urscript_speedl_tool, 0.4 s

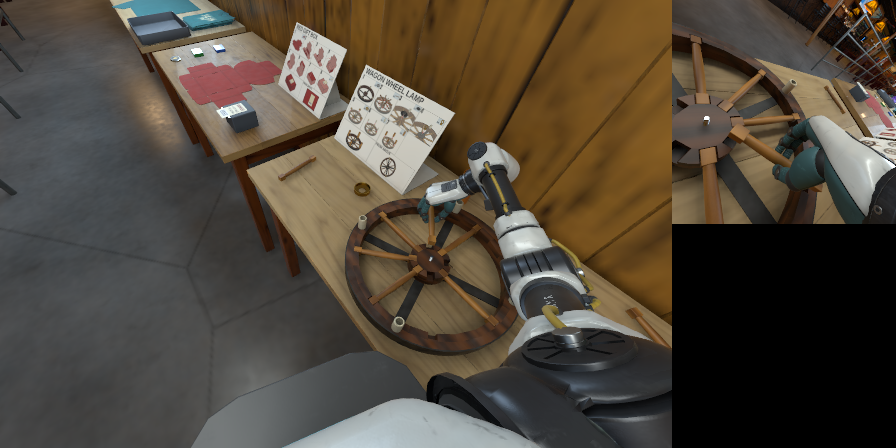R 284 627 518, 0 100 0, -98 0 19, 13, tips 15 32 124, 23 60 125, 6 60 125, -10 42 56, -22 42 51. Base. Camera 1503, 0 78 62, 100 0 0

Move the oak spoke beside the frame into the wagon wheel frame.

speedl(in_tool([0.001, -0.001, 0.016, -0.01, 0.01, -0.02]), a=5)
rq_move(255)
set_thumb([0.000, 0.000, 0.000])
set_index([0.000, 0.000, 0.000])
set_middle([0.000, 0.000, 0.000])
set_ring([0.000, 0.000, 0.000])
set_little([0.000, 0.000, 0.000])
set_base([0.000, 0.000, 0.000])
